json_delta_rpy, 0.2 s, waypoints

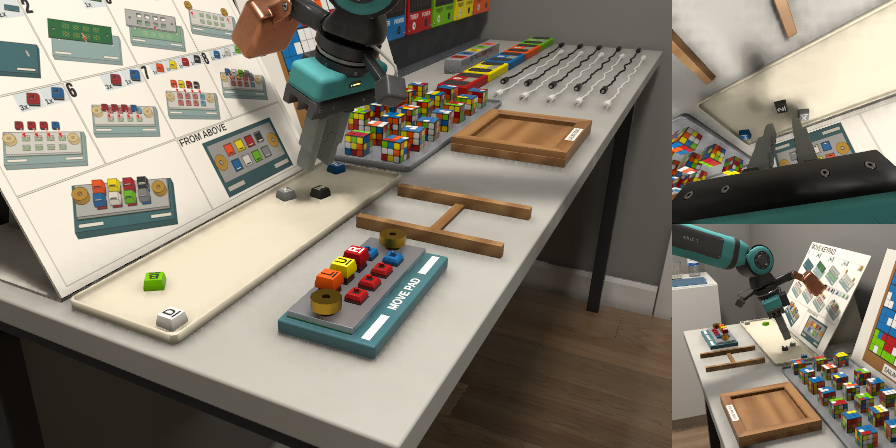R 642 398 53, 33 7 -94, -21 98 0, 24. Camera 20 819 293, 74 -54 -40, -59 -81 -1

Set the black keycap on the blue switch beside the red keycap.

{"arm": {"position": {"x": -0.2, "y": 0.3, "z": -10.0}, "rotation": {"roll": 0.0, "pitch": 0.0, "yaw": 0.3}}}
